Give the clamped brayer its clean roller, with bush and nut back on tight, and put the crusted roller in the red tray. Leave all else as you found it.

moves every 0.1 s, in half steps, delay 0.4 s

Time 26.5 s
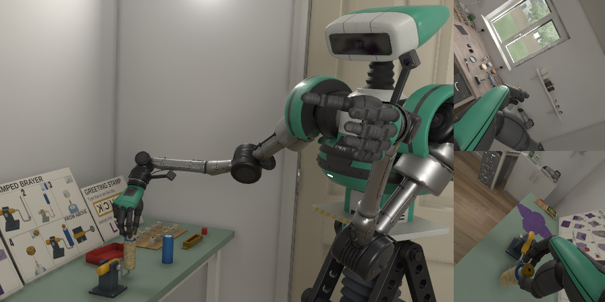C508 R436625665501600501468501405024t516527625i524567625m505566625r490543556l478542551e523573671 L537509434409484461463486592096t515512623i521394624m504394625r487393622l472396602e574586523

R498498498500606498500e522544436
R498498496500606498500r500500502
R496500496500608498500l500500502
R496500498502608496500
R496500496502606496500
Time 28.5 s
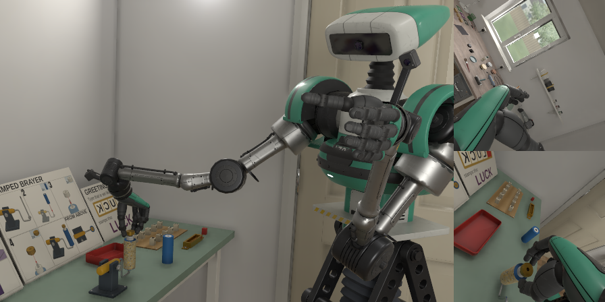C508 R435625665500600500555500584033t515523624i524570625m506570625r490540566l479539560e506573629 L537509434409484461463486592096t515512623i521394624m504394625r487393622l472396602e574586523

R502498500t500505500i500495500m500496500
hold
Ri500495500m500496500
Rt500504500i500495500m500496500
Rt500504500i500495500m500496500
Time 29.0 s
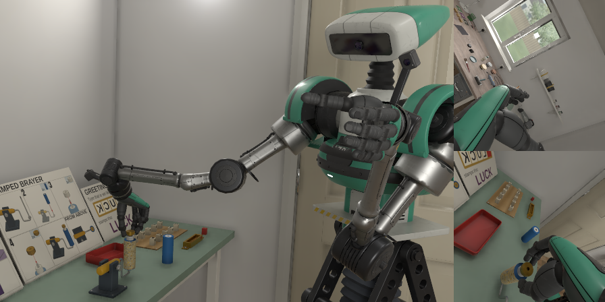C508 R435625665500600500555500584032t515523624i524570625m506570625r490540566l479539560e505572629 L537509434409484461463486592096t515512623i521394624m504394625r487393622l472396602e574586523

Ri499500500m500501500
Rt500501500i499498500m500499500
Rt500507498i499495498m500496498r500500499l500500498
Rt501513496i499490497m499492497r500500497l500500497
Rt501516495i499489497m499491497l501500497
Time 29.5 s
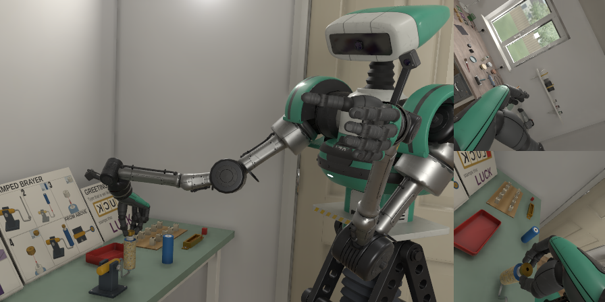C508 R435625665500600500555500584021t515529625i524564626m506565625r490540566l479539560e506573629 L537509434409484461463486592096t515512623i521394624m504394625r487393622l472396602e574586523

R500500500500480500500r500500497l501500497
R500500500500436500500r500500497
R502500500500402502500l500500498e590586522
R504500500502388502500r500500497l500500498
R504502500502386502500
R504502500500388502500r499500497l500501498
R504502502500388502500e580524574
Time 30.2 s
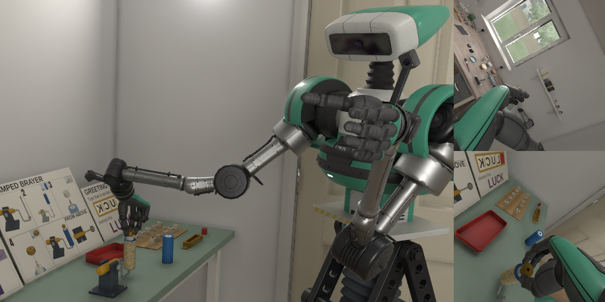C508 R435625665500600500536500593017t515531624i524562626m505564625r491540562l479539556e511578629 L537509434409484461463486592096t515512623i521394624m504394625r487393622l472396602e574586523

R504502502502388502500
R504502502500388504500t500515495r500501499l500501499
R504502504500388504500
R504502504500388502500
R504502504500388502500r500501499l500501499
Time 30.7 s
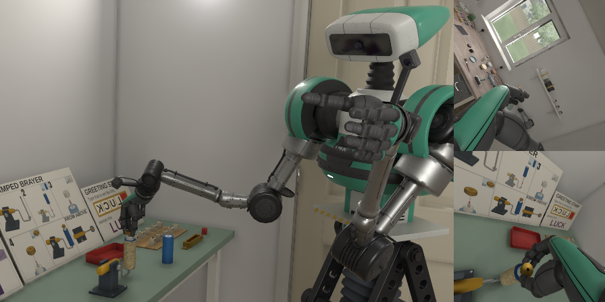C508 R435625665501600500436501577017t516531624i524563626m505564625r490540558l479540553e535593643 L537509434409484461463486592096t515512623i521394624m504394625r487393622l472396602e573586523

R502504504498388502500e470452564
R502504504498388502500
R500504504500388502500m501491497r500502499
R498504502500388500500
R498502502500398500500
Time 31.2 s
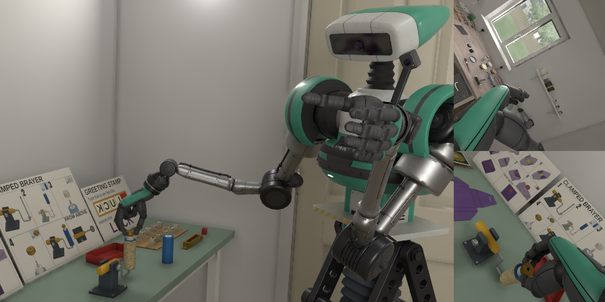C508 R436625664500600501402501482017t515532624i524563626m505564625r490541557l478541552e542586667 L537509434409484461463486592096t515512623i521394624m504394625r487393622l472396602e574586523

R498502502500418500500
R498502502500434500500
R498502502500440500500
R500500502500456500500
R500500502500480500500
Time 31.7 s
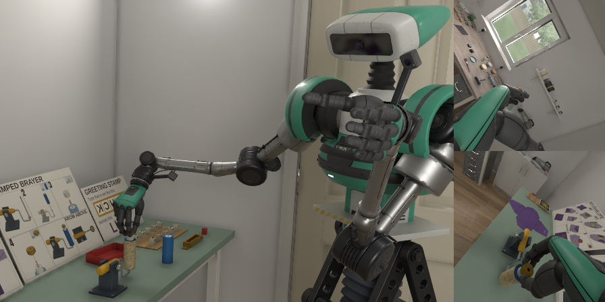C508 R435625665500600501464501407017t515531624i524562625m507563625r490543556l478542551e521571672 L537509434409484461463486592096t515512623i521394624m504394625r487393622l472396602e574586523

hold
R500500500
hold
Rt499515495i498493497m499493497
R500500500500502498500t499507498i499497499m500497499
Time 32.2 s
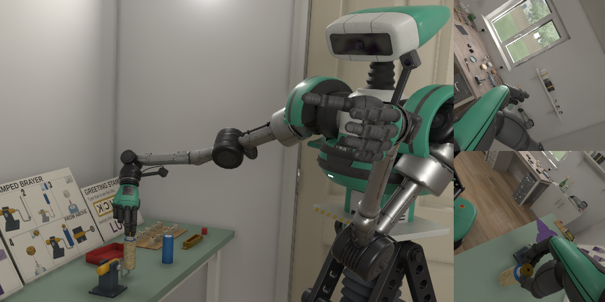C508 R436625665499600500508500400017t516531624i524562625m507563625r490543556l478542551e505559664 L537509434409484461463486592096t515512623i521394624m504394625r487393622l472396602e574586523

R500500500500506498500t500499500i500500501m501500500
R500502500500516500500i500501500m500501500
R500502502500530500500t500499500i500502500m500502500
R502502502500550500500t500499500i500502499m500502500
R502500502498570500500t500497500i500503500m500503500
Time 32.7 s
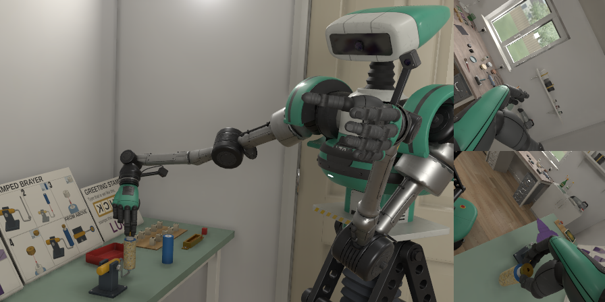C508 R436625665500600500508500400018t516530624i524562625m506563625r490543556l478542551e505559663 L537509434409484461463486592096t515512623i521394624m504394625r487393622l472396602e574586523

R504500502498584498500t500495500i500507500m500505500r500499502l500500502e593560533
R504498502498596500500i499507500r500498506l500499503
R504498500498604500500t499497500i499505500r500498504l501497504e596558507
R502498500498606500500i500501500r500497504l501498505
R502500498498606500500i500499500m499500500r500499505l500500503
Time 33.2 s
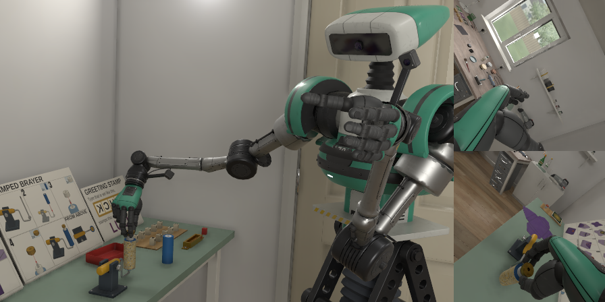C508 R435625665500600501472501404024t516528624i524565625m507567625r490543556l478542551e519569671 L537509434409484461463486592096t515512623i521394624m504394625r487393622l472396602e574586523

R500500496498606498500l500500503e540546456
R498500496500606498500
R496500496500606498500r500500502l501499502
R497500494500606498500
R497498494500606496500
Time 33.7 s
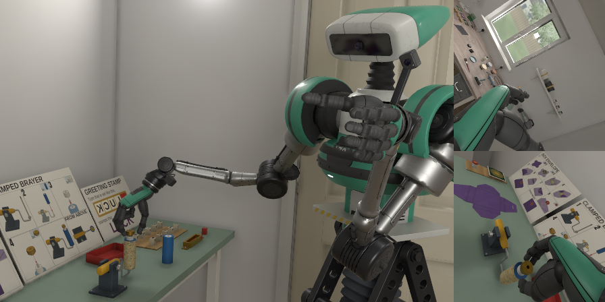C508 R436625665500600500405500467033t515523624i524571626m507571625r490540562l478539557e541583672 L537509434409484461463486592096t515512623i521394624m504394625r487393622l472396602e573586523

R497500494500606496500
R496500496502608496500
R496498496503608494500
R494498495501606494500e407456439
R494498495500606496500
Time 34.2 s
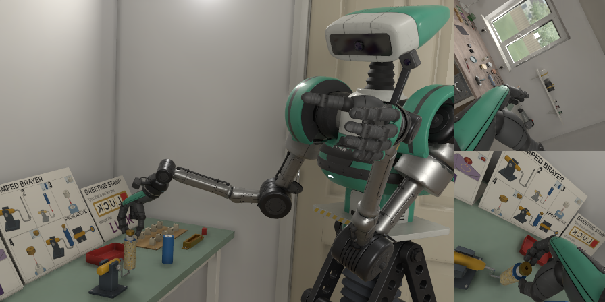C508 R436625665499600499422500562033t515523624i524571625m506571625r490540566l479539559e539593652 L537509434409484461463486592096t515512623i521394624m504394625r487393622l472396602e573586523

R496496496500606496500
R499494494500596496500
R498494496500556496500
R500496498500518498500
hold
